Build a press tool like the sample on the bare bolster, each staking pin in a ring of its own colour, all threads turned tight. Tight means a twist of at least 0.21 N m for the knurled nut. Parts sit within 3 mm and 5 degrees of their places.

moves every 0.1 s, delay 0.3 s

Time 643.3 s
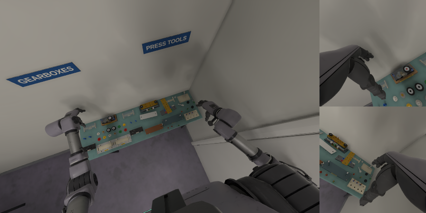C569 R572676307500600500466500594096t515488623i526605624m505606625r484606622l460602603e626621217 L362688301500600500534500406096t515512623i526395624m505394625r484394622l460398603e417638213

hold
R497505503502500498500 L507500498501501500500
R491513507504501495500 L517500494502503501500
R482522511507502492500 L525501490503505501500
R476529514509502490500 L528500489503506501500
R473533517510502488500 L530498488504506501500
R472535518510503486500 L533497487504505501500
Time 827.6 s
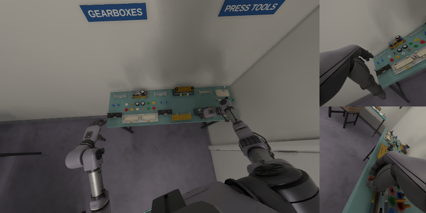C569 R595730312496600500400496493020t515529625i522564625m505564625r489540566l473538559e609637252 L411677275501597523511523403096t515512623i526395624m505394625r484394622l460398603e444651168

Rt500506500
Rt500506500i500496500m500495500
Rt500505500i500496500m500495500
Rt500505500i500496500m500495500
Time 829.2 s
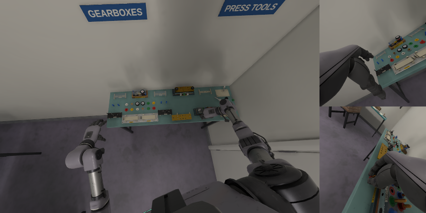C569 R595730312497600500400497493004t515538625i521558625m505557626r489540560l473538555e608637252 L411677275501597523511523403096t515512623i526395624m505394625r484394622l460398603e443651168

R503469506500509501500t500510497l500501498
R505472512500515501500t500512496i500495498m500493497r500501499
R505480516500519501500i500494498l500501499
R505487517500520500500t501512496r500501499
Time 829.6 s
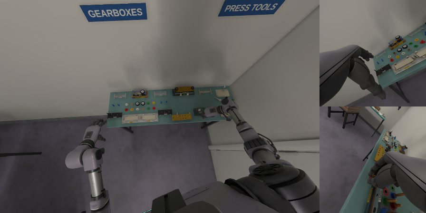C569 R595723313497600500400497495004t515538625i521558625m505557626r488541557l473539552e613635250 L411677275501597523511523403096t515512623i526395624m505394625r484394622l460398603e443651168

R505491516500521500500r500501499
R506494516500520500500
R505498514500517501500
R504503510500513500500
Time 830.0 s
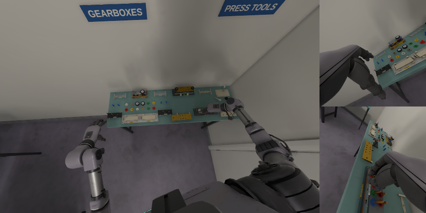C569 R597715319497600501402497522004t515539625i521557625m505557626r488542556l472540551e621629247 L411677275501597523511523403096t515512623i526395624m505394625r484394622l460398603e443651168

R502503506
R500502502501502500500
R500500501
hold
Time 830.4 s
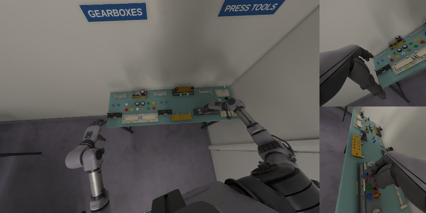C569 R599715324497600501410497543004t515539625i521557625m505557626r488543556l472540551e623628246 L411677275501597523511523403096t515512623i526395624m505394625r484394622l460398603e443651168

hold
R501503498504500502500
R503506497507500504500
R503508497506500503500
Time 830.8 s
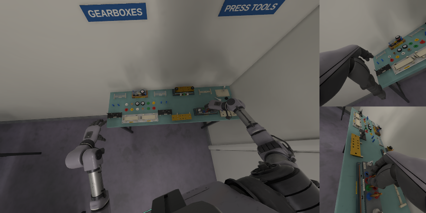C569 R599714324497600502411496544004t515539625i521557625m505557626r488543556l472540551e621627245 L411676277501597523510523403096t515512623i526395624m505394625r484394622l460398603e442650169

R501507499
hold
hold
R500500500
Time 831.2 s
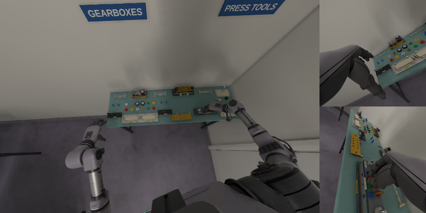C569 R600716324493599509411490544004t515539625i521557625m505557626r488543556l472540551e622626244 L411676277501597523510523403096t515512623i526395624m505394625r484394622l460398603e442650169

hold
Rt501509497i500496499m500495498
Rt500503499i500499499m500498499
Rt500499500i500501500m500501500
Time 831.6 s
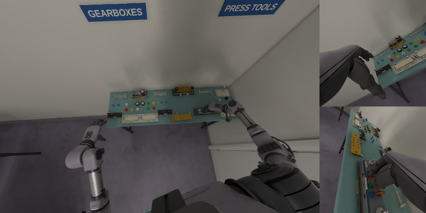C569 R599718324493599509410490543004t515538625i521557625m505557626r488543556l472540551e622628245 L411677275501597523511523403096t515512623i526395624m505394625r484394622l460398603e443651168

hold
Rt500499500i500501500m500501500
Ri500501500m500501500
Rt500497500i500503500m500503500
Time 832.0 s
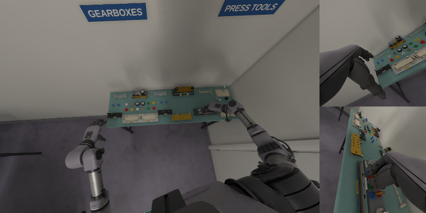C569 R599718324493599509410490543006t515537625i521559625m505558626r488543556l472540551e622628245 L411677275501597523511523403096t515512623i526395624m505394625r484394622l460398603e444651168

Rt500494499i500505500m500505499r500499503l500499502
Rt500493499m500503499r500499505l501498505
Rt500497500i500502500r500499505l501498506
R500499500i500499500r500499506l500499505
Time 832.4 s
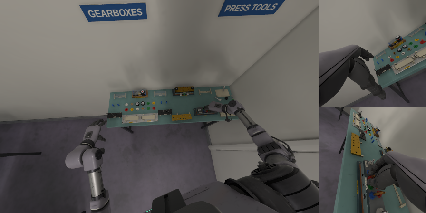C569 R599718324493599509410490543011t515535625i522561625m505560626r488543556l472540551e622628245 L411677275501597523511523403096t515512623i526395624m505394625r484394622l460398603e444651168

R500493500r500499505l500500503
R501485500t500501500r500499504l500500502
R501481500
R500481500
